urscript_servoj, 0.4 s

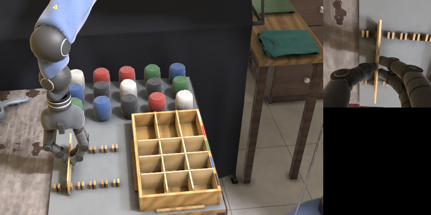R joints 76 63 -112 75 -56 2 -29, 700 -695 77, -1 -1 -100, -67 74 0, 0, tips 0 -10 176, 15 10 177, -15 10 178. Torso joints 905. Camera 1306 69 972, -64 -47 -61, -59 81 -1
servoj([1.3332, 1.0992, -1.9499, 1.3029, -0.9773, 0.0280, -0.4987])
rq_move(255)
set_thumb([0.000, -0.010, 0.176])
set_index([0.015, 0.010, 0.177])
set_middle([-0.015, 0.010, 0.178])
set_torso([0.905])

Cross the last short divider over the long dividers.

servoj([1.3669, 1.1242, -1.9371, 1.3403, -1.0194, 0.0180, -0.4944])
set_thumb([0.000, 0.012, 0.164])
set_index([0.015, -0.007, 0.169])
set_middle([-0.015, -0.007, 0.169])
